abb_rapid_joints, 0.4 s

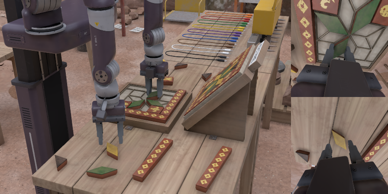R joints 23 40 44 94 -30 1 -110, 339 -309 57, 0 0 -100, 89 45 0, 50. L joints -27 49 33 99 2 -1 -64, 340 45 51, 0 0 -100, -100 -1 0, 33. Torso joints 849. Base. Camera 847 -1184 711, -36 81 -45, 92 39 -3
T_ROB_R: MoveAbsJ [23.0,40.5,44.5,94.4,-30.2,0.6,-109.6], vmax, fine, tool0;
T_ROB_R: g_MoveTo 49.5;
T_ROB_L: MoveAbsJ [-27.2,48.7,32.7,99.2,1.9,-0.5,-64.1], vmax, fine, tool0;
T_ROB_L: g_MoveTo 32.7;
Set_torso [848.7];
Set_base [0.0,0.0,0.0];

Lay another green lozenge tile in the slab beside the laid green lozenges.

T_ROB_R: MoveAbsJ [23.0,40.6,44.3,94.5,-30.2,0.6,-109.6], vmax, fine, tool0;
T_ROB_L: MoveAbsJ [-27.2,49.8,32.8,98.3,1.9,-0.9,-64.1], vmax, fine, tool0;
T_ROB_L: g_MoveTo 47.7;
Set_base [-0.1,-0.1,0.0];
